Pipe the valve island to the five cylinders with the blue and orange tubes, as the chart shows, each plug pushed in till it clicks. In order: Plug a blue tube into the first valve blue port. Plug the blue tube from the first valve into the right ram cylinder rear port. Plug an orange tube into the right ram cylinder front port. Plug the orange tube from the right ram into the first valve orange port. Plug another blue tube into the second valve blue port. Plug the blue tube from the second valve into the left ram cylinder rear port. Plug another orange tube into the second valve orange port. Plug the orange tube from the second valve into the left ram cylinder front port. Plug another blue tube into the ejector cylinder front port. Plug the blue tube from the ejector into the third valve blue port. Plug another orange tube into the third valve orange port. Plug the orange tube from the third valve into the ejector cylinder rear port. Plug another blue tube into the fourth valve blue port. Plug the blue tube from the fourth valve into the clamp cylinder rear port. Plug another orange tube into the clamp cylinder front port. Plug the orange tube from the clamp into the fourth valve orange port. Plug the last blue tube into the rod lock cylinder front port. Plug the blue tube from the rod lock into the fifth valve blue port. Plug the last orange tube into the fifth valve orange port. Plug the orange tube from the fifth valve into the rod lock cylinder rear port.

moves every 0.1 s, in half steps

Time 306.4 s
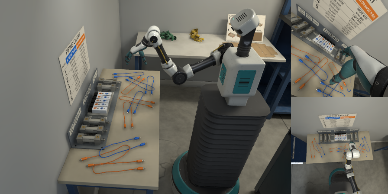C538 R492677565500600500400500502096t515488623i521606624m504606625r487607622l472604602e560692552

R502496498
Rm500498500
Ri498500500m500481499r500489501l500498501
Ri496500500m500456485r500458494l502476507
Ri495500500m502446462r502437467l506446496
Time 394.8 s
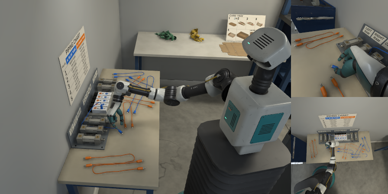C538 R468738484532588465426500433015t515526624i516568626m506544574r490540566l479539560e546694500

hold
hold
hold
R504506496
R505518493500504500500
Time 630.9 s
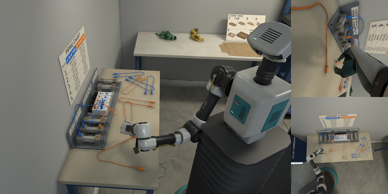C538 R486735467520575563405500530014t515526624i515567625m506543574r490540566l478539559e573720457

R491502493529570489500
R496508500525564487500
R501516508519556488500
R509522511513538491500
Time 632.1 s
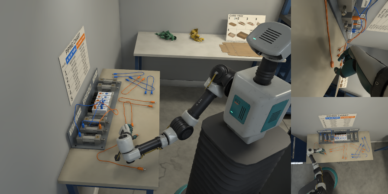C538 R490743471556560557428500570014t515526624i515567625m506543574r490540566l478539559e555709452

R520524514500500500500
R515524510
R511520505
R506516501
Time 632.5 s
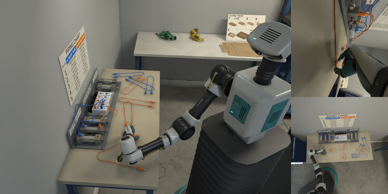C538 R492748472556560557428500570014t515526624i515567625m506543574r490540566l478539559e558712454

R502512500
hold
hold
Ri500501500
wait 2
R504496500t502500500
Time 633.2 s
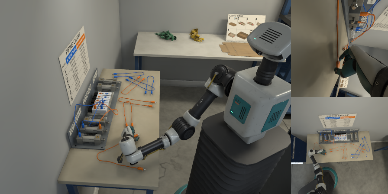C538 R492749472556560557429500570014t514526624i515567625m506543574r490540566l478539559e557712454

R504494500t501505500i500497500
R502492500
Ri500496500
Rt500504500i500496500
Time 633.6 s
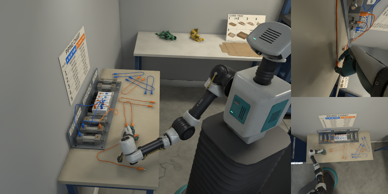C538 R492748473556560557428500570008t515531624i515564625m506543574r490540566l478539559e558712454

Ri500496500
Rt500504500i500496500
Rt500504500i501496500
Rt500502500i500499500
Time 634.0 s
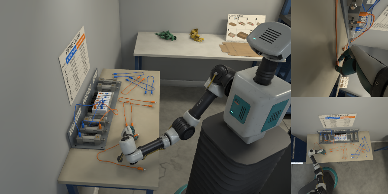C538 R492748473556560557428500570003t515534625i516561626m506543574r490540566l478539559e558712454

Rt501509497i501491497m500500499r500500499
Rt502518493i503481493m500500497r500500497l501500497
Rt503525489i505475488
Rm500500497r500500497
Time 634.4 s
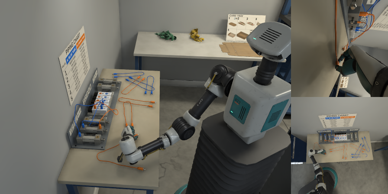C538 R492748473556560557428500570000t515536624i516559625m506543572r490540563l479539557e558712454

Rt504525490i505475489m500500497r500500497l501500498
Rt504525489i505476489m500500497l501501498
Rm500500497r500500497l500500498
Rm500500497l500500498
